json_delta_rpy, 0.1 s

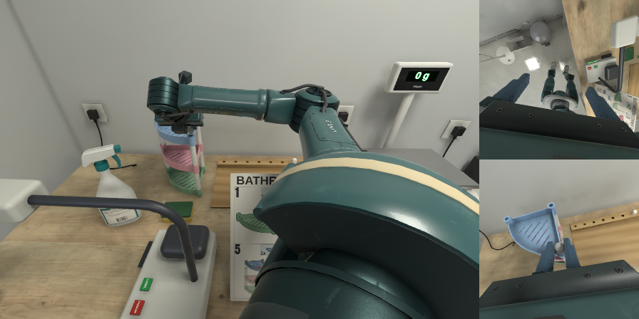R 510 -502 284, 38 -65 -66, -86 -51 0, 19. L 403 106 516, 0 0 -100, 0 -100 0, 110. Base. Head -58 34. Camera 76 -75 568, 43 -70 -57, -85 -52 0

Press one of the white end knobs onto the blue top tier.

{"right": {"position": {"x": 0.2, "y": -0.2, "z": -3.9}, "grip": 0.00}}
